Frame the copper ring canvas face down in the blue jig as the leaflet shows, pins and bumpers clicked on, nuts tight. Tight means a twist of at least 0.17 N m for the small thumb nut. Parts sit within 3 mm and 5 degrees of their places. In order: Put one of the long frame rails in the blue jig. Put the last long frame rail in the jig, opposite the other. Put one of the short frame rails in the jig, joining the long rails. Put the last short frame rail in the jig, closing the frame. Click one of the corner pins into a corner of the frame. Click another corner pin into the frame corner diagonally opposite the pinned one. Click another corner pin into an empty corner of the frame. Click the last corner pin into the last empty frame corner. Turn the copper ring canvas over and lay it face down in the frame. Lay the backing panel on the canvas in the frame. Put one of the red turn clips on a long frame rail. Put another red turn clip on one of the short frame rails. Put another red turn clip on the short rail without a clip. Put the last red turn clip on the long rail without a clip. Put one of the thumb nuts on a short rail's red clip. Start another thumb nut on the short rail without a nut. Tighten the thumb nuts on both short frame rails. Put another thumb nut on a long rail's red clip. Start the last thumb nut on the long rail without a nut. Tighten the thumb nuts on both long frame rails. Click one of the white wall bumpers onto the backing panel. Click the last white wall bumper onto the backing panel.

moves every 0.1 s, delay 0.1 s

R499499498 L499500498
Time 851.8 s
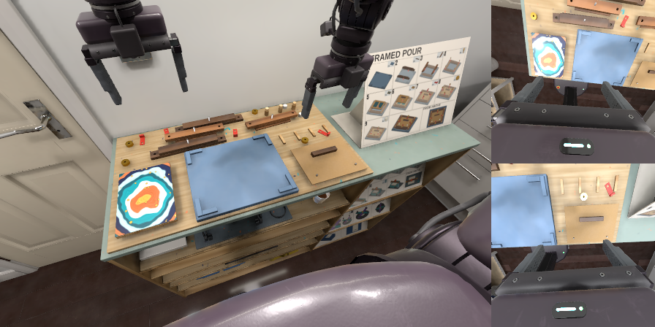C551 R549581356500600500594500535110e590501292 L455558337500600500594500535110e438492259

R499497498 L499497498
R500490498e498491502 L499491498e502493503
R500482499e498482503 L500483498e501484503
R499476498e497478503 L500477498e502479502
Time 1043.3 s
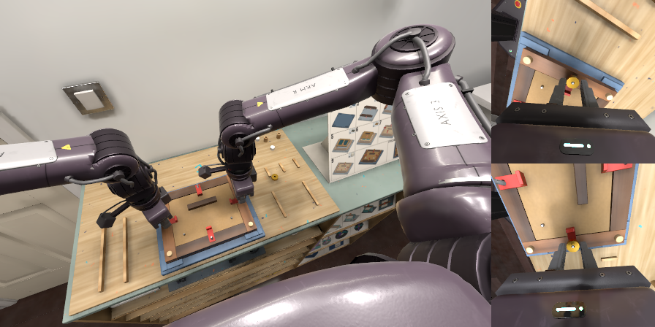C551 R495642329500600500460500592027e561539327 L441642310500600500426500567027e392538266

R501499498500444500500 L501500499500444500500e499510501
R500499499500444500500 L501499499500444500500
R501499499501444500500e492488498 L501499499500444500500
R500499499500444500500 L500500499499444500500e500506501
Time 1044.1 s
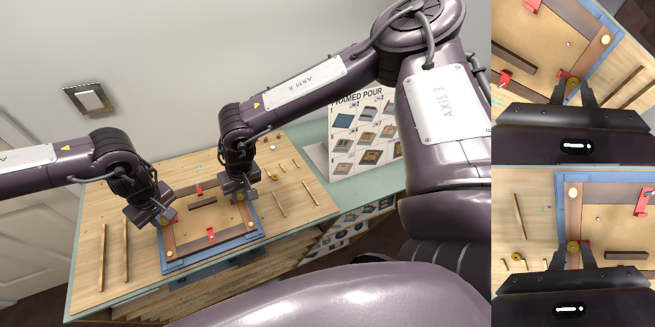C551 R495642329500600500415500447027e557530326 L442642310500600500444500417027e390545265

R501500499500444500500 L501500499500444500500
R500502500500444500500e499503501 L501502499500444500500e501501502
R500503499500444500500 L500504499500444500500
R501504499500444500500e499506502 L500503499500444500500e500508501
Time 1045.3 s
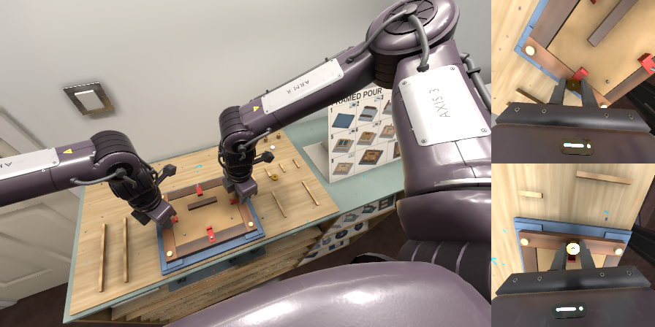C551 R496644329500600500553500415022e556531326 L441644309500600500583500445023e389549265

hold
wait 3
R500499498500522500500 L501500499500523500500
R500499498500543500500 L501500499500547500500e503491503
R500499499500551501500 L501500499500555500500
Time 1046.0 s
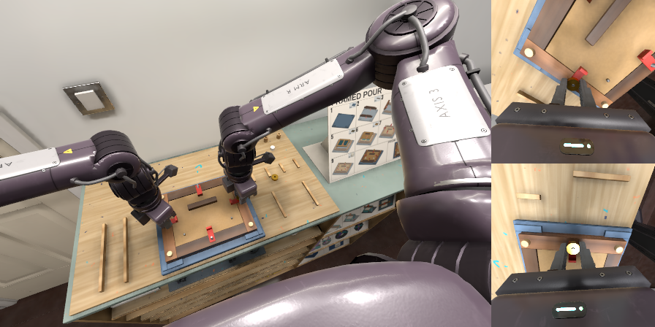C551 R496644329501600500542500409022e557532327 L442644310500600500575500434022e389548265

R500499499500552501500 L501500499500555500500
R500499499500552500500 L501500499500555500500e505489504
R500499499500551500500 L501500499500555500500
R500499499500551501500 L501500499500555500500
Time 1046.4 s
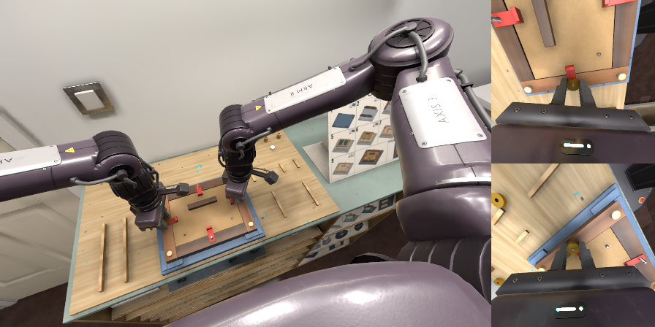C551 R496644329501600500466500406022e560538328 L441644310500600500501500400022e391543266

R500499499500551500500 L501500499500555499500e506487503
R500499499500551500500 L501500499500555499500
R500499499500552501500e501509500 L501500499500556500500
R500499499500552500500 L501500499501556500500
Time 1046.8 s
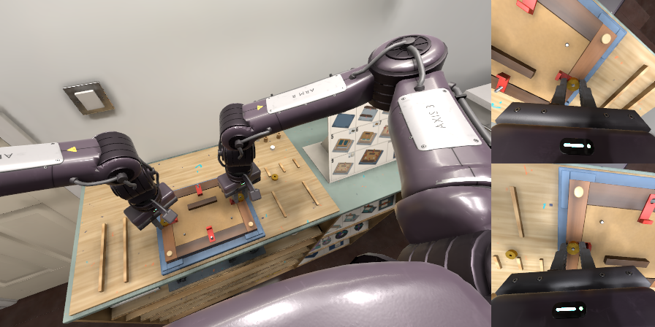C551 R495644329500600500410500457022e562544328 L441644310500600500426500433022e393537267

R500499499500551500500 L501500499501555499500e507487503
R500499499500551500500 L501500499500555500500
R500499499500551500500 L501500499500555500500e505494503
R500499499500551500500e499503500 L500500499500555499500
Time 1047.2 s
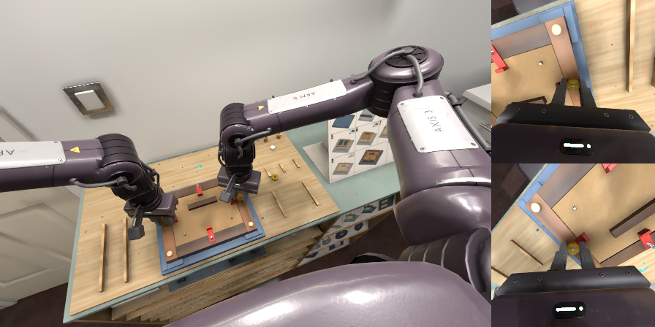C551 R495645329500600500406500534022e563547328 L442645310500600500401500511022e397532269

R500499499500552500500e498498500 L500500499500555500500e500501501
R500499499500552500500 L500500499500555500500e499503502
R500499499500551500500e499501500 L500500499500555499500e499502501
R501499499500551500500e498498500 L500500499500555500500e501501501
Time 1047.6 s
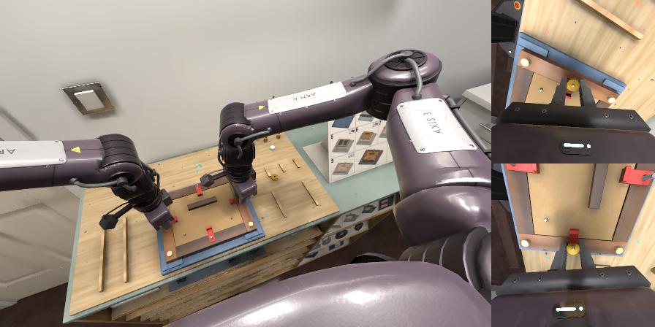C551 R495645329500600500458500591022e564549328 L442645310500600500442500581022e397532269

R500499499500548500500 L500500499500551500500e498505500
R500499499500531500500 L500500499500533500500
hold
hold
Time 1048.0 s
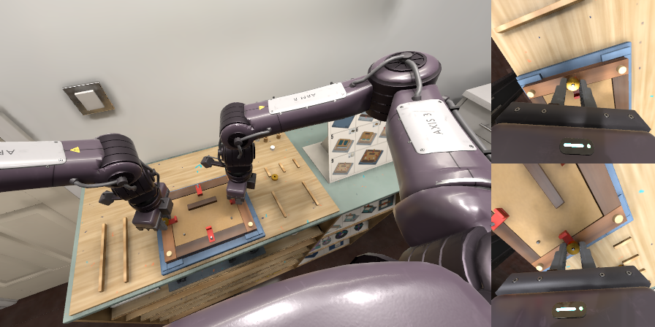C551 R495644329500600500519500598024e564549328 L442645310500600500506500600023e396532268

hold
R501499499500514500500
R501499499500524500500e498500500
R500499499500517500500
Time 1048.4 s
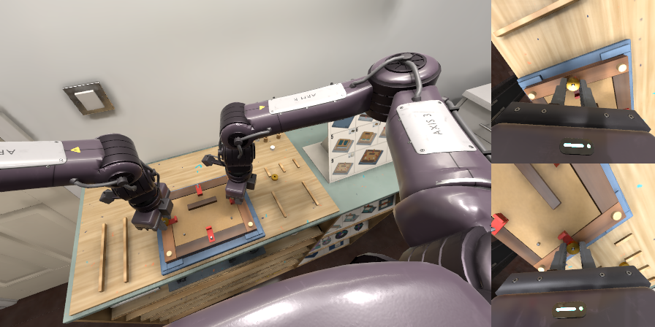C551 R495644329500600500523500597024e564549328 L442645310500600500507500600023e396532269

R500499499500506500500
hold
hold
R500499499501513500500
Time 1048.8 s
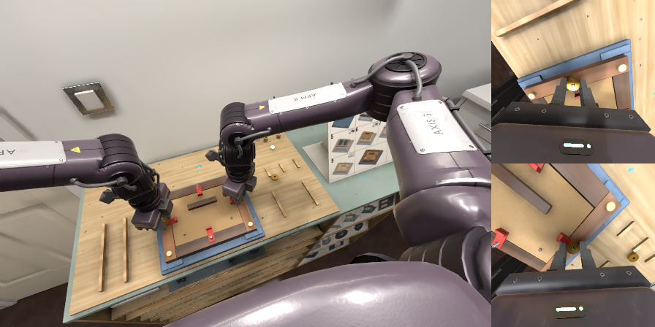C551 R495644329500600500543500590024e564549328 L441645310500600500508500600023e396532269

R500499499501524500500
R500500499500517500500
hold
R500500499500501500500
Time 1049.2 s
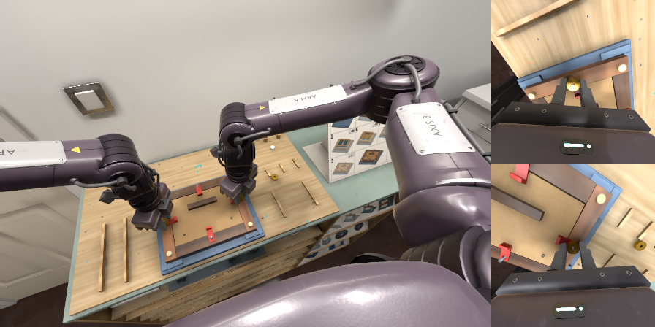C551 R495644329500600500562500579024e564550328 L441645310500600500508500600023e396532269

hold
hold
R500500499500512500500e498493501
R500500499500523500500e496490500 Le498503500
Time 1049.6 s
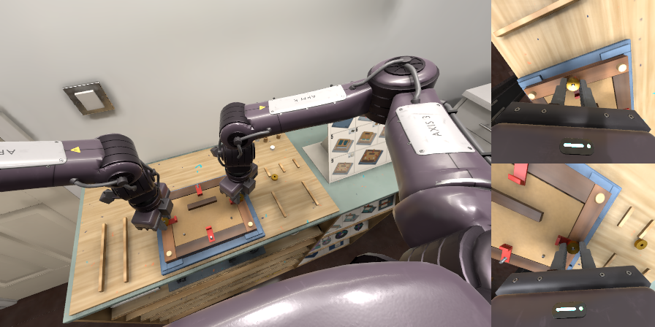C551 R495645330500600500564500577023e564551328 L441645310500600500508500600023e396532269

R500500499500517500500
hold
R501499498
hold
R501499498500501500510 L500500499500501500510
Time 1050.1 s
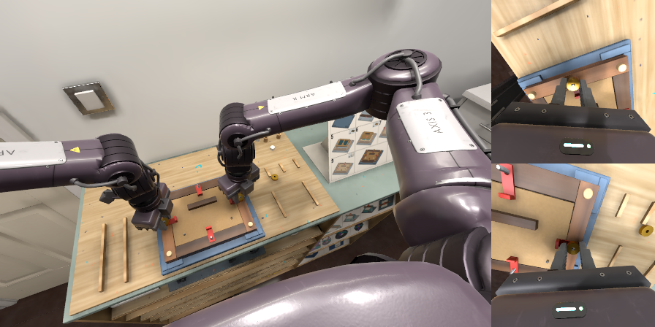C551 R495644330500600500578500563023e563548328 L441645310500600500508500600023e396533268

R501499498500501500506 L500500499500501500505
hold
hold
hold
hold
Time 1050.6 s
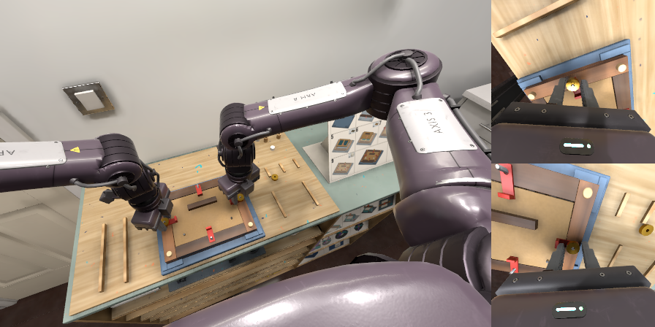C551 R495644329500600500578500563030e563548328 L441645310500600500508500600028e396533268

hold
R500500499
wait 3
R500486499e499489499 L500485499501499500500
R500473502500501500507e500477498 L499473498501495500500
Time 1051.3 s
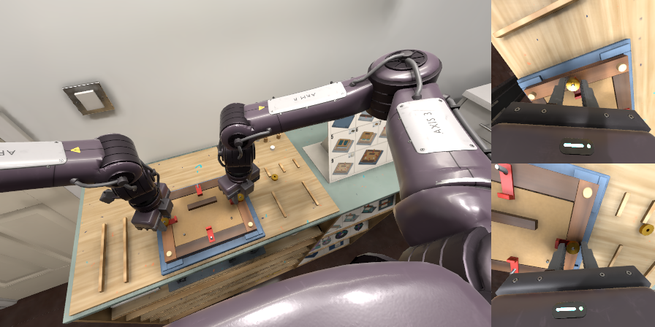C551 R495644329500600500578500562028e564548328 L441645310500600500508500600028e396533268

R497472514502502501500e498479498 L493473495500481500500
R493479529503504501500e495486499 L486480493499465500500
R489489545504506502500e489496501 L481489492500455500500
R486496556506508503500e485500502 L478496492500450500500
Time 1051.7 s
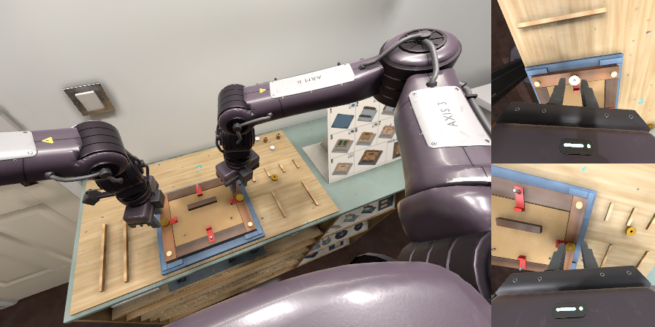C551 R494634336499600503580499560035e563540328 L438635308500600500480500598028e391529263

R486500559507508503500e480503503 L478500492500448500500
R488500559507508503500e478505503 L480500490500448500500
R487499558507508504500e477505502 L480499489500448500500
R487498558507508504500e471508502 L480499490500448500500
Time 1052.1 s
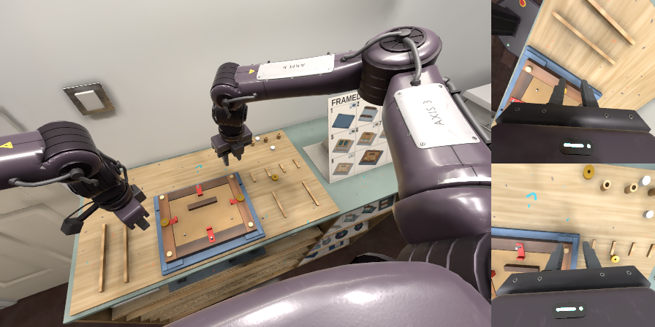C551 R488634362496599512587498549035e557540328 L429634305500600500417500555028e385533254

R488498557506508504500e468509501 L480499491500448500500
R488501555506508504500 L479500491500448500500
R491509542505506503500 L479500491499449500500
R494517526504503502500 L481499491499451500500e493505486
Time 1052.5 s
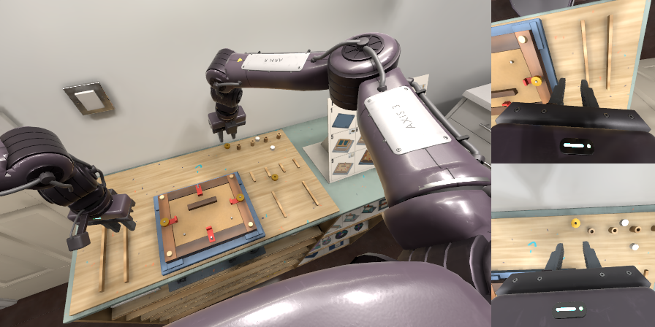C551 R482633388492598521592499538035e544544329 L420634301500600501402500479028e378537245

R498521513 L485499492500459501500
R501521504501501501500 L490499494500470501500
R502514499 L495499496500484501500
R502505499501500500500 L499499499500495500500
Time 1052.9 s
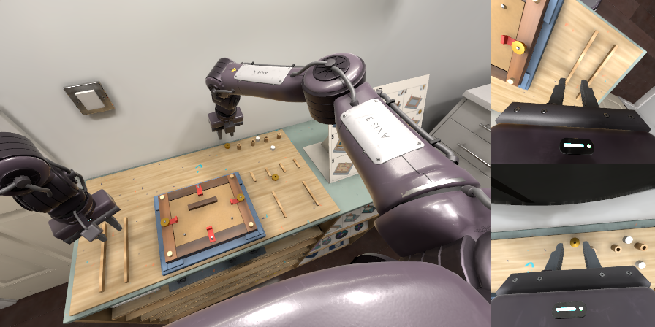C551 R481642395491597524594500535035e538551328 L413633298500600500433500426028e376539239

L501499500500499500500
hold
R501499498
hold
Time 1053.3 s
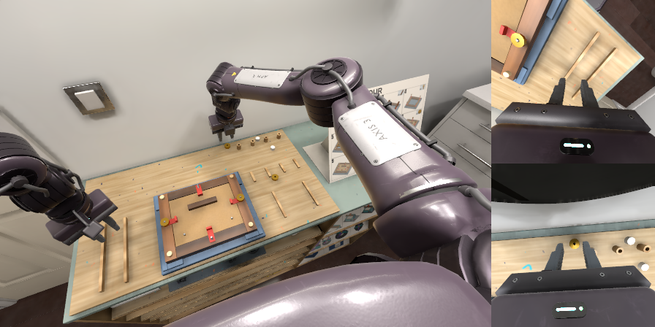C551 R480643395491597525594500535035e537551328 L412633298500600500437500423028e375539238

hold
R502499498 L502499499
R503499498
L502499499
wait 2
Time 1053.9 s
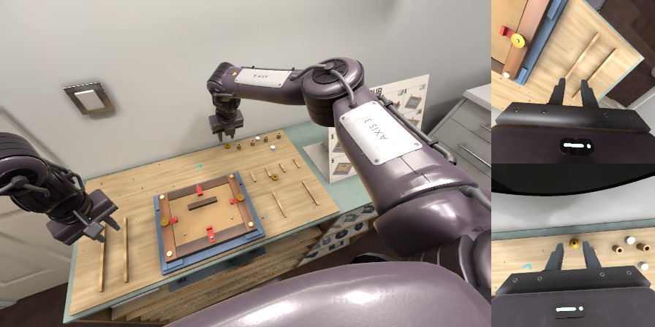C551 R481643395491597524594500535035e538551328 L412633298500600500437500423028e375539239

hold
R502508498
R502516498
R502519498
R502517499
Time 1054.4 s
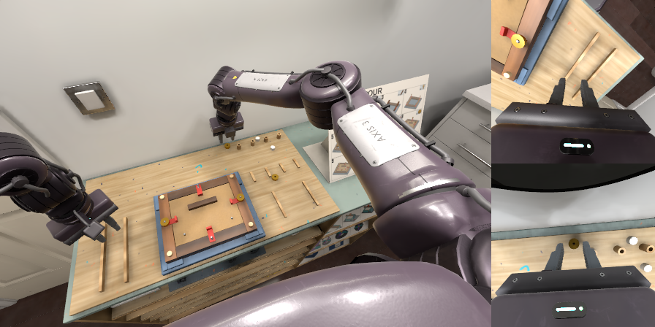C551 R481647395491597524594500535035e537553328 L412633298500600500437500423028e376539239

R502515499
R501512498
R502506498
R502501499
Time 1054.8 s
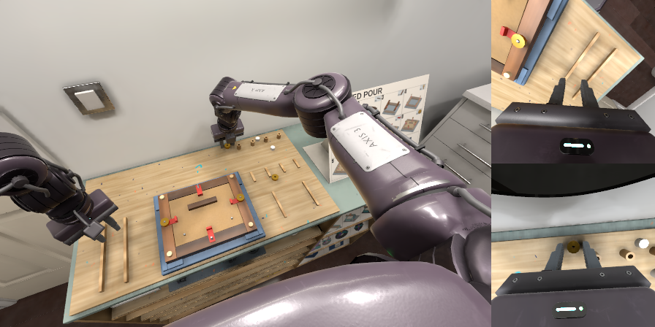C551 R481653395491597524594500535035e536558327 L412633298500600500437500423028e376539239

hold
R502499498500500500464
R502499498
hold
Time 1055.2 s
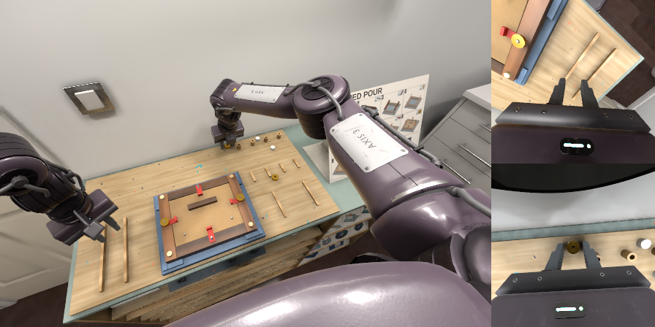C551 R481654395491597524594500535035e536558327 L412633298500600500437500423028e376539239

hold
hold
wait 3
R501486498
R501473498
